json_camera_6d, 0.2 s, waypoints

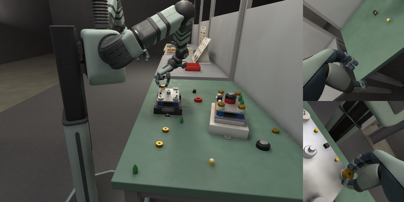R 64 -88 1058, -1 93 37, -100 1 -5, 22, tips 12 22 105, 20 57 105, 5 56 105, -8 34 55. L -65 -290 1362, 0 93 37, -100 1 -3, 37, tips 12 -15 105, 20 -64 105, 5 -64 105, -8 -34 55. Base. Camera 1248, 1 -93 -37
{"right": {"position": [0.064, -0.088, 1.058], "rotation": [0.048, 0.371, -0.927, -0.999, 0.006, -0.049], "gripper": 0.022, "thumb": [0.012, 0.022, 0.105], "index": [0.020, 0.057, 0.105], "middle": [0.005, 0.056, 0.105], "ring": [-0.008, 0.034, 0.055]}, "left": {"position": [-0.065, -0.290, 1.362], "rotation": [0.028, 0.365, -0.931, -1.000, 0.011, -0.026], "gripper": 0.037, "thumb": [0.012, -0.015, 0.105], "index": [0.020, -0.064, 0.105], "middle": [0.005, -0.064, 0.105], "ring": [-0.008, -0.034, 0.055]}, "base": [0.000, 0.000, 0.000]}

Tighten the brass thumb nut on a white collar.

{"right": {"position": [0.064, -0.088, 1.058], "rotation": [-0.026, 0.369, -0.929, -1.000, -0.022, 0.020], "gripper": 0.005, "thumb": [0.014, 0.036, 0.100], "index": [0.019, 0.047, 0.103], "middle": [0.005, 0.050, 0.102], "ring": [-0.008, 0.034, 0.053]}, "left": {"position": [-0.065, -0.290, 1.362], "rotation": [0.024, 0.368, -0.930, -1.000, 0.005, -0.024], "gripper": 0.038, "thumb": [0.012, -0.014, 0.104], "index": [0.020, -0.065, 0.106], "middle": [0.005, -0.064, 0.105], "ring": [-0.008, -0.034, 0.054]}, "base": [0.000, 0.000, 0.001]}
